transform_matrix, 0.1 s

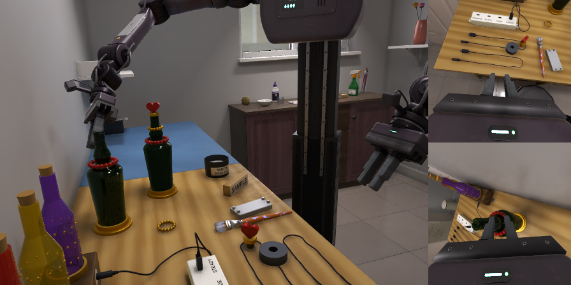R 552 -441 228, 62 26 -74, -24 -83 -50, 21. L 429 201 164, 46 -44 -77, -70 -72 0, 20. Base. Camera 1090 211 429, -84 -46 -27, -47 88 -6
right matrix: 0.743 -0.241 0.625 0.552 -0.490 -0.831 0.263 -0.441 0.456 -0.501 -0.736 0.228; gripper: 0.021
left matrix: 0.551 -0.697 0.459 0.429 -0.538 -0.717 -0.443 0.201 0.638 -0.003 -0.770 0.164; gripper: 0.020
base: 0.000 0.000 0.000

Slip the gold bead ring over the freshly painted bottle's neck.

right matrix: 0.743 -0.241 0.625 0.550 -0.490 -0.831 0.263 -0.442 0.456 -0.501 -0.736 0.230
left matrix: 0.550 -0.697 0.460 0.429 -0.538 -0.717 -0.444 0.201 0.639 -0.003 -0.769 0.164
